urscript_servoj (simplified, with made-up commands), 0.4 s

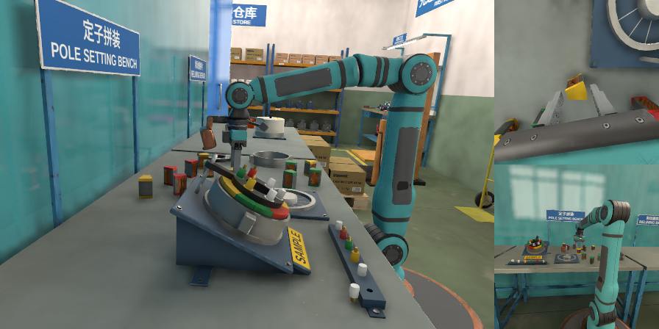R joints -28 -5 109 0 75 -4, 541 251 67, 0 0 -100, -53 85 0, 51. Base. Camera 139 1194 321, 35 -91 -23, -93 -37 6
servoj([-0.4806, -0.0807, 1.9059, 0.0022, 1.3133, -0.0737])
rq_move(136)
set_base([0.000, 0.000, 0.0000])

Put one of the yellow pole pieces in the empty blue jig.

servoj([-0.4810, -0.0759, 1.9267, 0.0022, 1.2874, -0.0733])
